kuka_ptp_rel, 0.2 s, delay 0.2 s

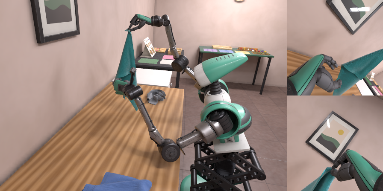R joints 136 15 -41 58 45 -74 21, 653 -102 1413, 72 16 -67, 65 14 74, 0, tips 14 37 125, 17 51 126, 7 45 63, -10 43 56, -22 41 51. L joints 73 25 -4 97 76 -75 65, 621 124 1146, 1 -98 -18, -100 -1 1, 40, tips 15 -19 124, 24 -74 125, 6 -75 125, -10 -40 67, -21 -39 60. Torso joints 121. Base. Camera 298 1209 1540, 18 -90 -39, -98 -21 3

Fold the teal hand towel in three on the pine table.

L: GRIP(40.1)
